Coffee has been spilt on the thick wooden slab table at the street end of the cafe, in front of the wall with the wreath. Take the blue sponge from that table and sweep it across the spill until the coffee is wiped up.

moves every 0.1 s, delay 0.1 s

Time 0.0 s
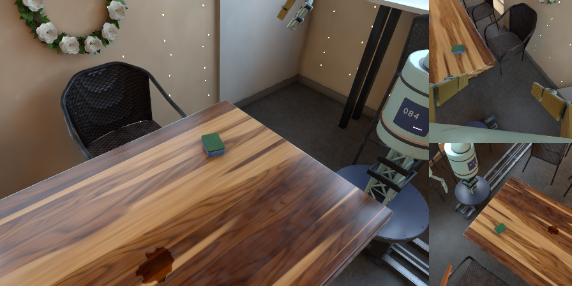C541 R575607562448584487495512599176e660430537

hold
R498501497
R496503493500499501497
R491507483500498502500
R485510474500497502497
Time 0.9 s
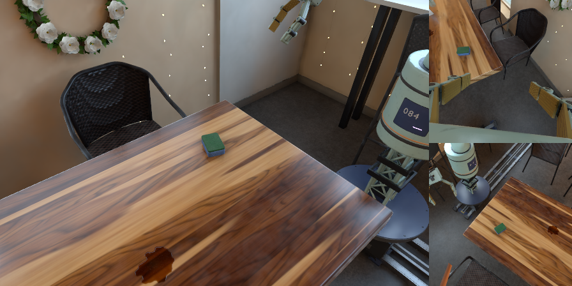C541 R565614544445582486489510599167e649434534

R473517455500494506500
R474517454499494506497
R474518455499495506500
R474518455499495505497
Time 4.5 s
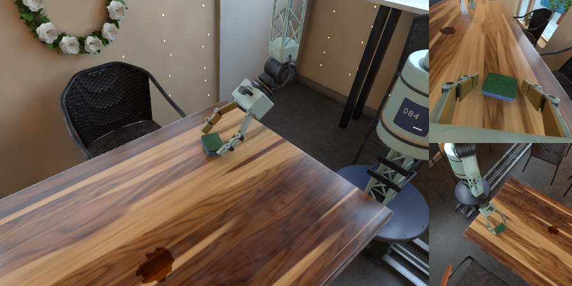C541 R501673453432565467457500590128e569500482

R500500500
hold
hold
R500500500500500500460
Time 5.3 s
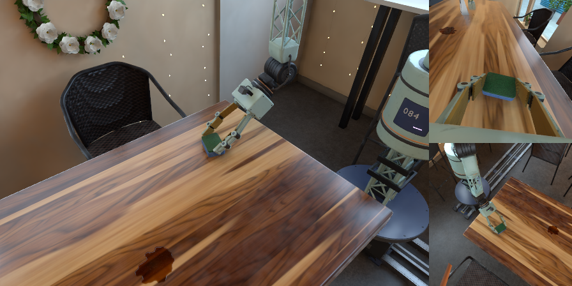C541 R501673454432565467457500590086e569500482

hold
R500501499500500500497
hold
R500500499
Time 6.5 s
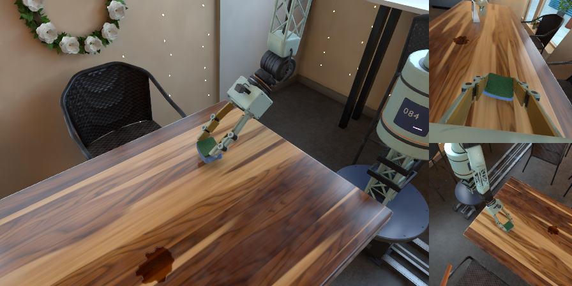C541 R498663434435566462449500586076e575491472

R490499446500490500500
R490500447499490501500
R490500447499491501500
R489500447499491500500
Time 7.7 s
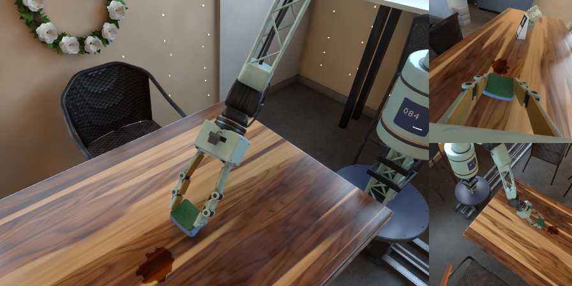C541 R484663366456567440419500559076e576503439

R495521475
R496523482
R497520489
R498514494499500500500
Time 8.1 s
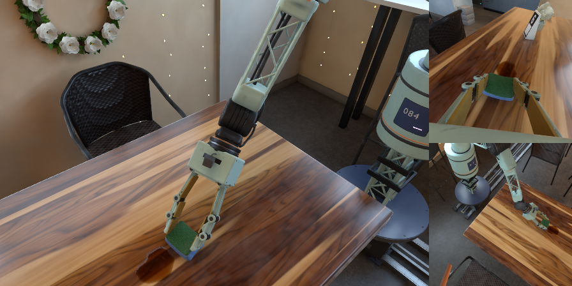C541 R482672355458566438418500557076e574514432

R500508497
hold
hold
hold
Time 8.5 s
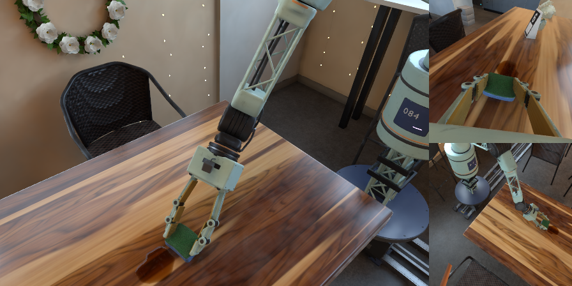C541 R482674355458566438417500557076e573517431

R497504496
R492503491
R486503484
R481503478
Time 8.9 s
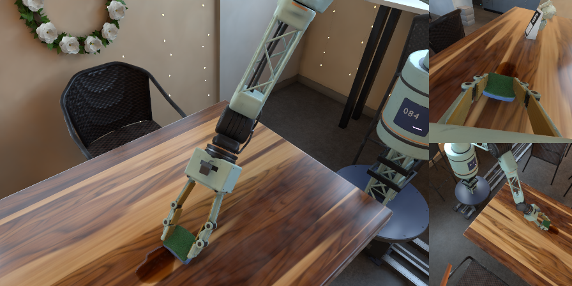C541 R479674352458566438417500556076e573518430

R478503475
R477503475
R477502475
R477503475
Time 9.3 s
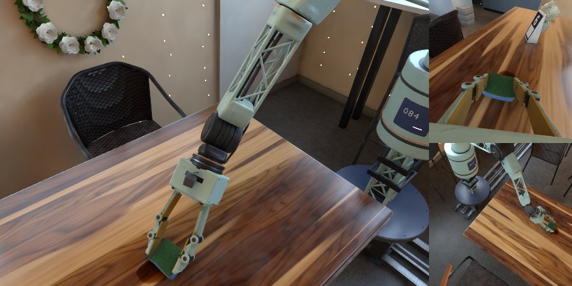C541 R470674342459567438417501556076e572524426

R477502474
R477502475
R477503480
R477502488
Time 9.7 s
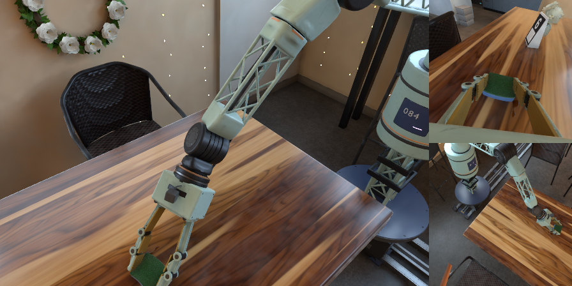C541 R461674331459567438417501556076e571533421

R480503502
R485503514
R496502522
R510503525
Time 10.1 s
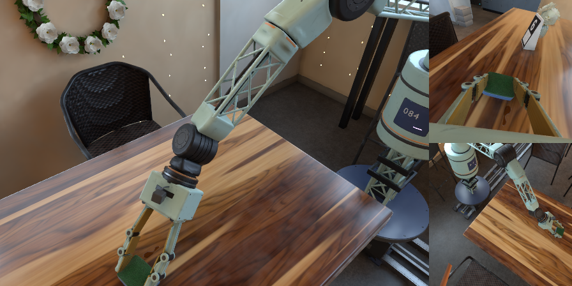C541 R455674333458566438417500556076e569539422

R519502527
R522503528
R522504527
R523503527
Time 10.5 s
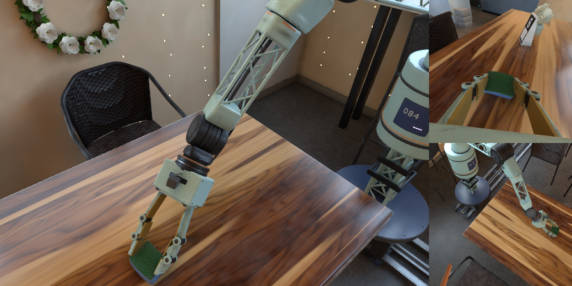C541 R462674344457565438418500557076e569531427

R522502525
R520497522
R516487519
R513476519501500499500
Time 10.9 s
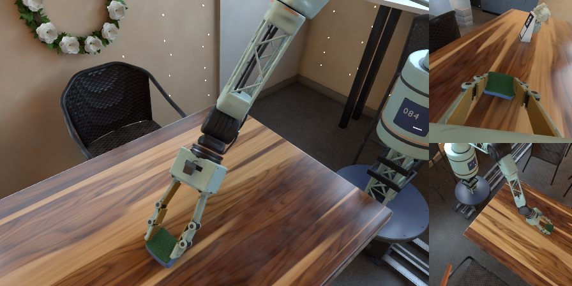C541 R470673353456565438418500557076e570522431

R511473526501502499500
R510476534500505499500
R509480537500506499500
R508484534500505498500
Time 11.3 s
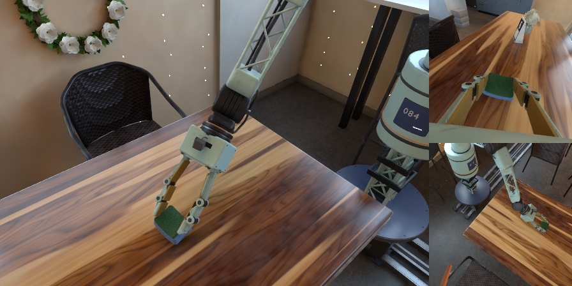C541 R475662365453565440421499562076e574509437

R506489525501503498500
R503494515501502499500
R502498507
hold
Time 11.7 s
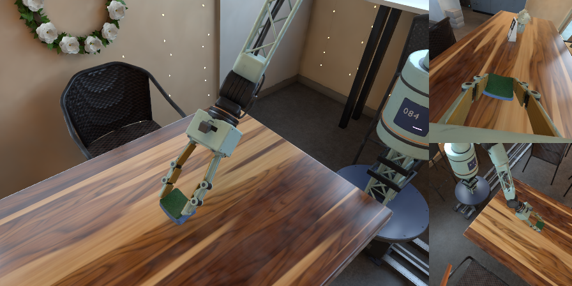C541 R477657374451565443424500565076e576501443

hold
hold
R501500505500501500500
R503501511500502500500
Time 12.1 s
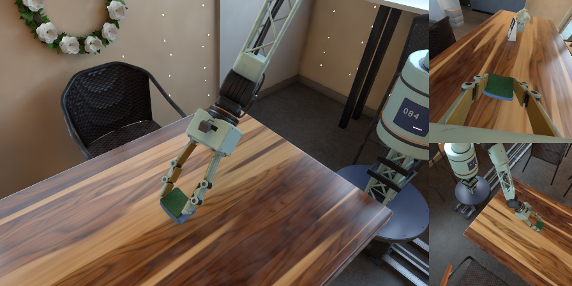C541 R477657375451566443424500565076e576500443

R507502522500504500500
R510503532500505500500
R513502542500506500500
R514504547500508500500
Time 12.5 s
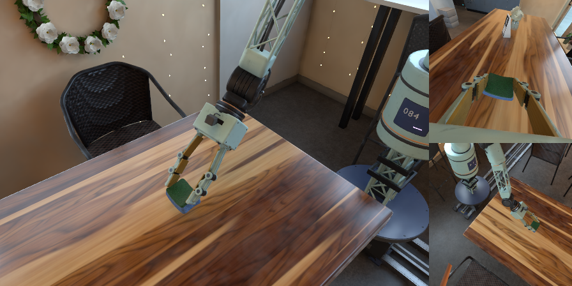C541 R481658386447565446429500570076e577498447

R515505550500508500500
R515505550500508499500
R515504550500508499500
R515504549501508499500
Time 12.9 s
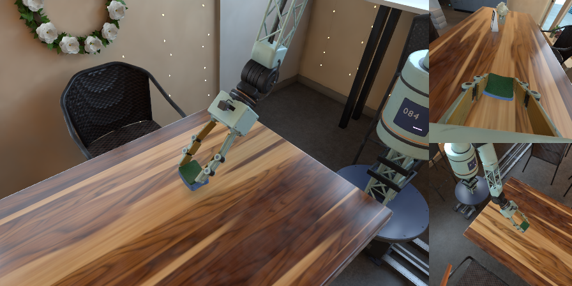C541 R487659408441565452438500578076e576494456

R515505551501508499500
R515505550501508499500
R515505550501509500500
R515506549501509500500
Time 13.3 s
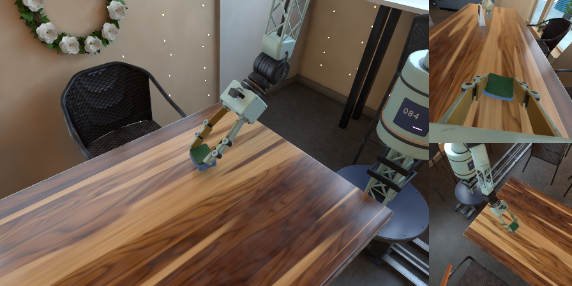C541 R494661429436565460447500585076e576491467

R513510544500507499500
R511515539500505499500
R509520530501504500500
R507521523
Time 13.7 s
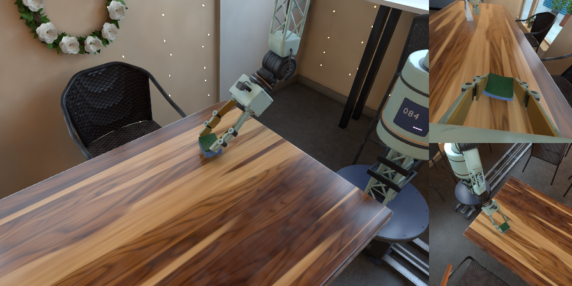C541 R500666448432565466455501589076e573493477

R504518514
R502512509500501499500
R502506503
hold
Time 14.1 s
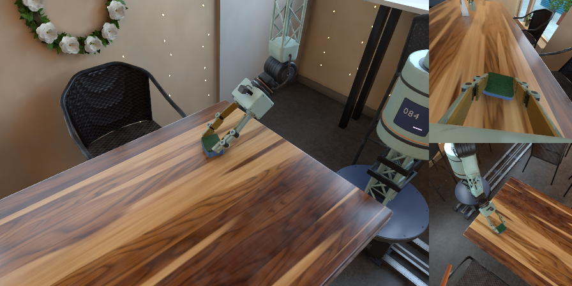C541 R501673453432565467457501590076e569500482

hold
R500501500
R500501500501500500538
hold
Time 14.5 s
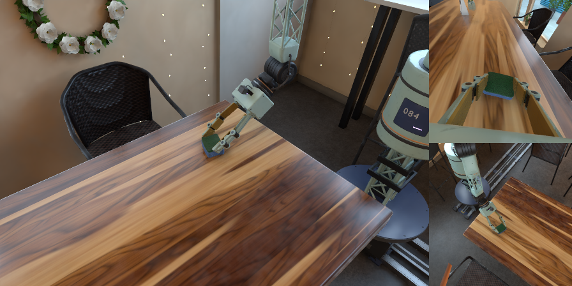C541 R501673453432566467457500590076e569500482

R500501500500500500500
hold
hold
hold
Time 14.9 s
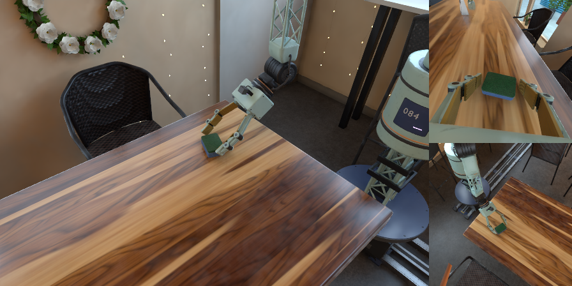C541 R501673453432566467457500590114e569500482

R500499500500500500503
R501495501
R504490502500500500512
R507480503
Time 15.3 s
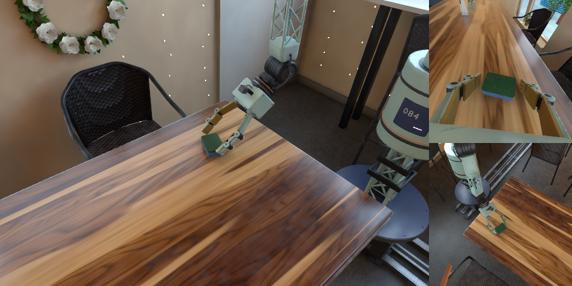C541 R502672454432565467457500590120e569499482

R511472505500500500510
R516464508
R520459510500500500507
R523458511
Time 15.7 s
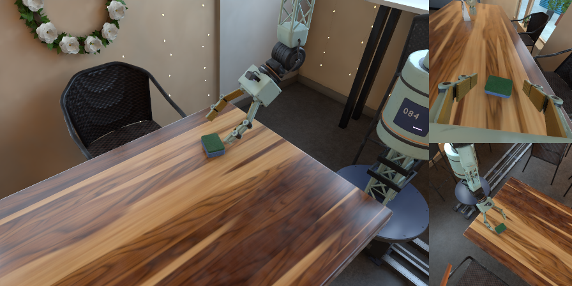C541 R507659456432565468457500590139e576488484

R524459512500500499504
R521465511
R518471509
R512481506500499500500
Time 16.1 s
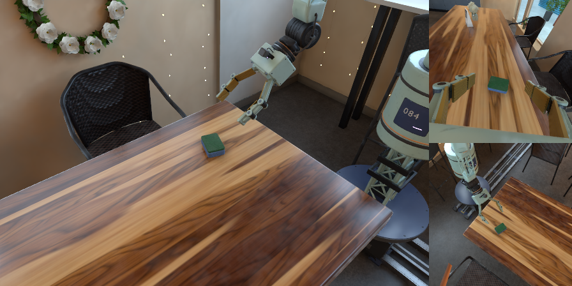C541 R517642461432566468457500590146e589471488

R507488504
hold
R501499500
hold
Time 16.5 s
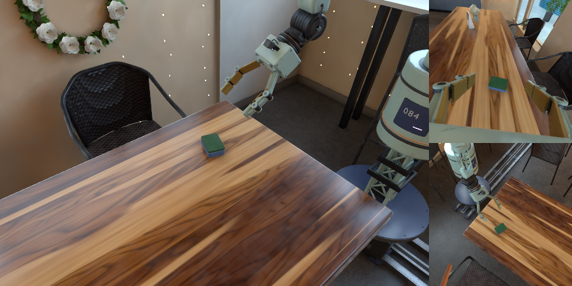C541 R520637463432566468457500590146e594465490

hold
hold
hold
hold
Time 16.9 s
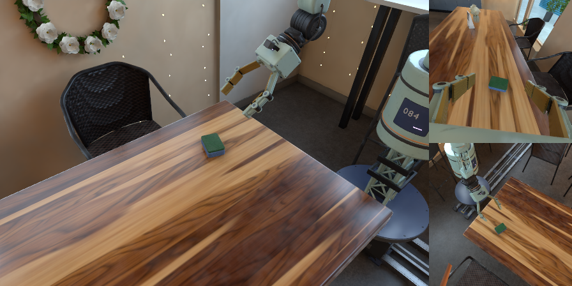C541 R520638462432566467457500590146e594465490

hold
hold
hold
hold
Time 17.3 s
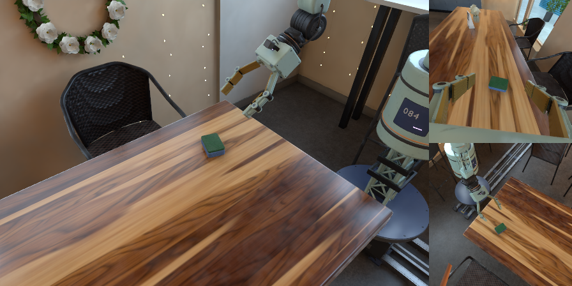C541 R520638462432566467457500590146e594465490

hold
hold
hold
hold
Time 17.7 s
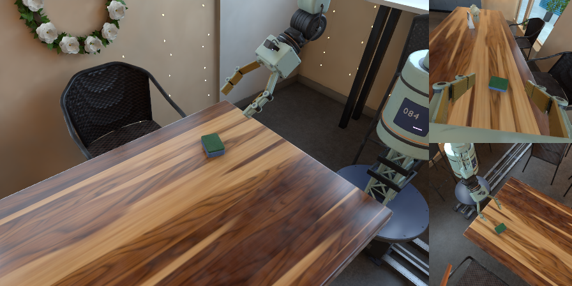C541 R520638462432566467457500590146e594465490

hold
hold
hold
hold
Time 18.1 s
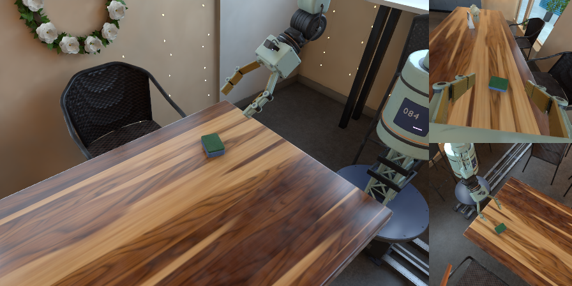C541 R520638462432566467457500590146e594465490

done
